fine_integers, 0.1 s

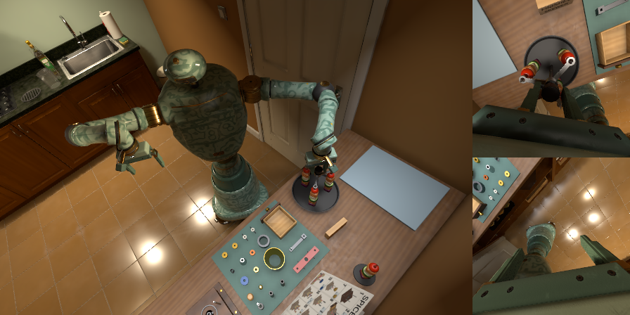R 365 -240 1280, 0 0 -100, 0 -100 0, 110. L 437 427 1070, -1 1 -100, -8 -100 -1, 40. Base. Camera 948 151 1980, -60 -5 -80, 16 97 -19
36486,-24023,128015,-31408,10,69,11000,43717,42657,107014,-31304,1262,113,4040,0,0,0

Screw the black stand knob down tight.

36464,-24011,128025,-31406,11,69,11000,43679,42730,107066,-31305,1255,117,40,7,-6,3
